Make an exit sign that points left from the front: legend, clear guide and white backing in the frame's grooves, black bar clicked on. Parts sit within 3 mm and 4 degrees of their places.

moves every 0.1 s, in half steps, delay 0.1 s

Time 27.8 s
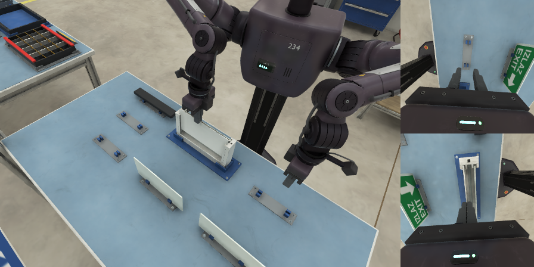C552 R507654383501600500564500577001e473559446 L573649326499600500436500423028e643558349

R503518503
R503506503
hold
hold
R501498502500500500527
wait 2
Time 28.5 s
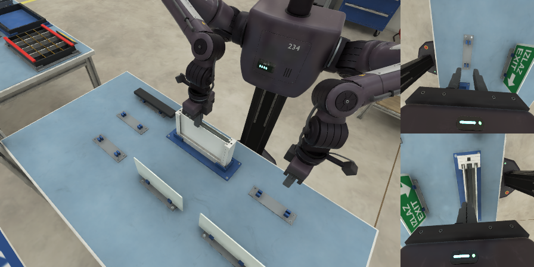C552 R507657383500600500564500577001e473560445 L573649326499600500436500423028e643558349

R498494504500500500540
R492484512500500500540
R483474523498500501540
R463474545498500501530
R445482568
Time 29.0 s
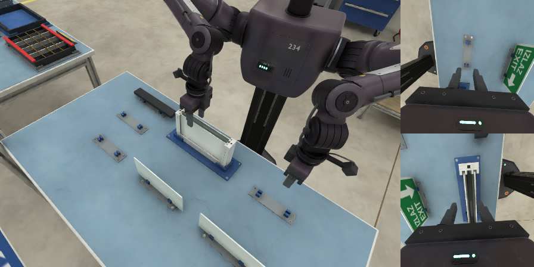C552 R502652388500600499564501577064e471559454 L573649326499600501436500423028e643558349

R434492580e486516594
R431500583e501508594
R433502581501500502500e510504594
R434502580e517506591
R433504581e526502586
